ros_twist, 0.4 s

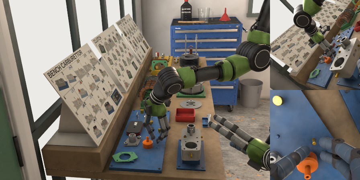R 567 -92 31, -1 12 -99, -76 64 8, 14, tips 0 -16 146, 12 15 147, -12 15 147. L 380 136 163, 56 -83 6, -51 -40 -76, 126, tips 0 75 145, 12 -74 147, -12 -74 147. Base. Camera 622 869 608, 1 -93 -37, -100 1 -6

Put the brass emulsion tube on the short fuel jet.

right_twist: {linear: {x: 0.000, y: 0.000, z: -0.019}, angular: {x: 0.00, y: 0.00, z: 0.00}}
right_gripper: {position: 0.013}
right_thumb: {thumb_x: 0.000, thumb_y: 0.000, thumb_z: 0.000}
right_index: {index_x: 0.000, index_y: 0.000, index_z: 0.000}
right_middle: {middle_x: 0.000, middle_y: 0.000, middle_z: 0.000}
left_twist: {linear: {x: 0.000, y: 0.000, z: 0.000}, angular: {x: 0.00, y: 0.00, z: 0.00}}
left_gripper: {position: 0.126}
left_thumb: {thumb_x: 0.000, thumb_y: 0.000, thumb_z: 0.000}
left_index: {index_x: 0.000, index_y: 0.000, index_z: 0.000}
left_middle: {middle_x: 0.000, middle_y: 0.000, middle_z: 0.000}
cmd_vel: {linear: {x: 0.000, y: 0.000}, angular: {z: 0.000}}
